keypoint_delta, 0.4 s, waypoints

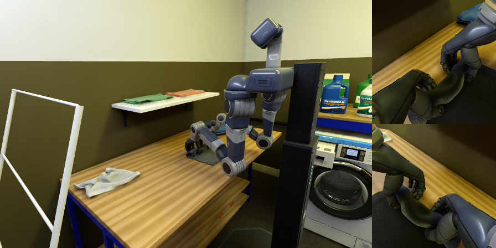R 110 534 1269, -8 97 -23, -89 3 45, 43, tips 15 16 124, 21 74 125, 4 75 125, -13 76 122, -27 79 110. L 54 535 1199, 22 97 11, 56 -3 -83, 44, tips 15 -16 125, 21 -74 125, 4 -75 125, -12 -78 121, -27 -75 109. Base. Camera 1354, -1 28 96, 100 3 0

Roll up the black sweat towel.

R499499502487501507511499494t500507500i500492500m500493500r500491500l500495500 L499500500491500516507498491t500493500i500508500m500508500r500508500l500508500
